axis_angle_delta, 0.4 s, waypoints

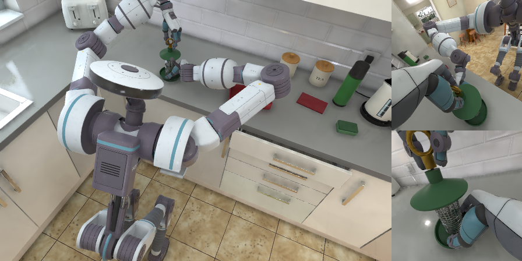R 719 44 937, 15 67 -73, 97 -22 0, 46, tips 22 12 154, 21 104 154, 8 54 92. L 727 54 1117, -11 4 -99, 49 87 -2, 15, tips 22 -33 153, 23 -82 155, 9 -55 83. Camera -503 -380 1958, 63 13 -76, 27 -96 6

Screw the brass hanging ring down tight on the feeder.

right position: 0.0 -0.1 -1.3; rotation: -0.97 -0.22 -0.08 0.3; gripper: 4.7; thumb: -0.5 0.0 -0.1; index: -0.1 0.2 0.0; middle: 0.0 0.0 0.0
left position: -0.7 1.5 1.6; rotation: -0.99 -0.16 0.07 10.3; gripper: 1.4; thumb: -0.1 -0.1 0.0; index: 0.0 -0.1 0.0; middle: 0.0 0.1 0.9
